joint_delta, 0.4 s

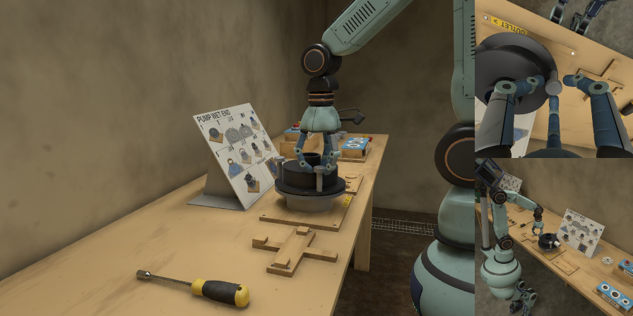R joints 12 -13 132 3 51 -95, 270 -57 144, 0 1 -100, 16 99 1, 36, tips 0 -26 146, 22 13 146, -22 13 146. Torso joints 226. Base. Camera 86 792 372, 42 -88 -23, -91 -42 -4

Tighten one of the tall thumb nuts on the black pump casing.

R500499500500500562487t500507500i493497500m505497500 B500500500
